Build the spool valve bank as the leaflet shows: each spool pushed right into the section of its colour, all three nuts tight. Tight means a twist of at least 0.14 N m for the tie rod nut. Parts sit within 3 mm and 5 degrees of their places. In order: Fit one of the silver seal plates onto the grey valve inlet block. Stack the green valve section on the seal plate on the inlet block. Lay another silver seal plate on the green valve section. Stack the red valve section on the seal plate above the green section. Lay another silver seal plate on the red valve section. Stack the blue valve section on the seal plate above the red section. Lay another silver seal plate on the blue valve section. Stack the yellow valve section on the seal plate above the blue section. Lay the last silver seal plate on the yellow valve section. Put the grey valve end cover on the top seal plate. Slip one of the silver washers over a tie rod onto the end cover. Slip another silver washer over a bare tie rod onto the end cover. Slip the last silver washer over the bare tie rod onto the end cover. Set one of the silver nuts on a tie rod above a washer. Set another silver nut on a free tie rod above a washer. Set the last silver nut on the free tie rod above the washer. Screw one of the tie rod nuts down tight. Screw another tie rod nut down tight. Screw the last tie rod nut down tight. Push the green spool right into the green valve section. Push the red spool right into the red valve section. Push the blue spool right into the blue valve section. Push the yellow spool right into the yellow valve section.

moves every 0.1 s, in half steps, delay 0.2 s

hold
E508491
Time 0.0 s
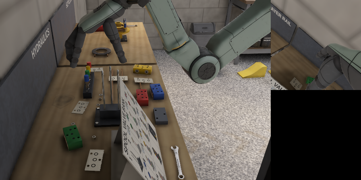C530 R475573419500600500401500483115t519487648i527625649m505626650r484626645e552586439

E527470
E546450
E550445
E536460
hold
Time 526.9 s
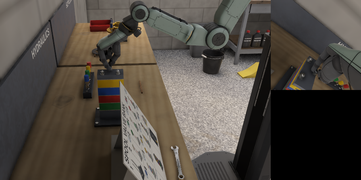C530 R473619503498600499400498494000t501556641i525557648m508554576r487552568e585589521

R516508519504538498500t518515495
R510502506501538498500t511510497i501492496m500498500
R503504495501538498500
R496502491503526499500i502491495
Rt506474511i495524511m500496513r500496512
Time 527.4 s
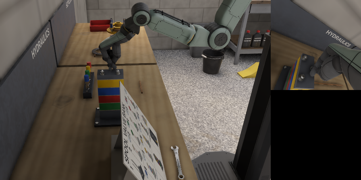C530 R475620506500600501406500533000t513567638i527538639m508556577r487552568e585589518

R500502500498494499500t506470512i495525512 B500500500
hold
R504512498t508478508m500500504
Rt507487503i497520508
Rt508488503
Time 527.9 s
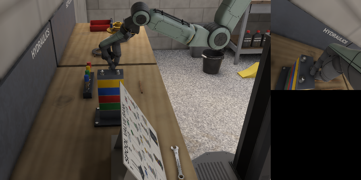C530 R475619506500600500407500537000t511551645i526543643m508552590r487548579e584588517

R496500502t508491504i496530507
R497480501t508489504i495539507
R490472494502502501500t508488504i495531507
R477486479502506501500i495527508
R465506465500508500500i497515504
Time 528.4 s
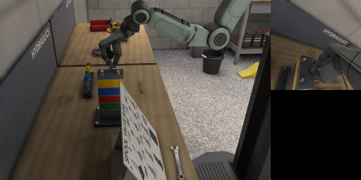C530 R475617505500600500407500537000t511548646i525550642m508552590r487548580e584588516

R458504454498508499500t501498500i499503501
R468508460500508500500i500499500
R485520475
R495524492
R500514500
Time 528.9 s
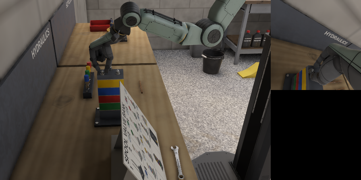C530 R466617496501600501410500544009t519537649i521577650m508552590r487548580e575583511

hold
hold
R504512498498498496500
R507514497
hold
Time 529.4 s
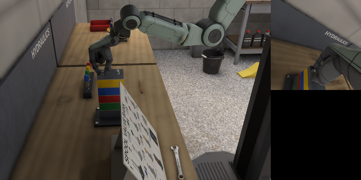C530 R466618495499600501410499544009t519537649i521576650m508552590r487548580e575583510

hold
hold
R507514500500498496500
R510516499i500498500
hold
hold
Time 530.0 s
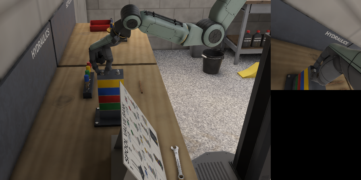C530 R466618495499600500410499543009t519536649i521577650m508552590r487548580e575583511

Ri501496499
Ri501495499
Rt500502500i501494499
R506518501500500493500t500506500i501493500
hold
R508520502500500493500t500505500i501492499
Rt500500499i501489499
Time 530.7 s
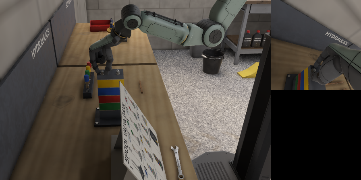C530 R466618495499600500409499542008t519538649i521578651m508552590r487548580e575583511

hold
Ri501488498
R509522501i502487498
Rt501510498i503482495m500500498r500500499
Rt502523493i505469488m500500496r500500497
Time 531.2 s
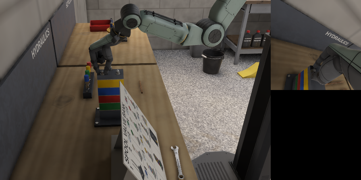C530 R466618495500600500409500542006t519539648i521575652m508552590r487548580e575583511

R509522501500506493500t504535485i508457478r500500496
R508520498499518495500t504537482i504460477m500500496r500500496
R506518501501530494500t505536483i500464479m500500496r500500497
R510516511501536494500i504465480m500500496r500500497
R511516516501536494500t510534484m500500496r500500497
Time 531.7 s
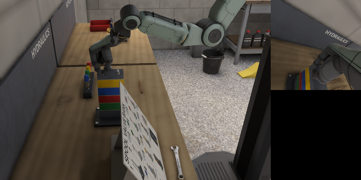C530 R466618493500600499412500548000t515545647i526563649m508553585r487548576e574582509

R513516517501536494500m500500496r500501497
R513516517502538492500m500500496r500501497
R516516516502538492500
R518516517502536492500m500501497r500501497
R518516517502536492500
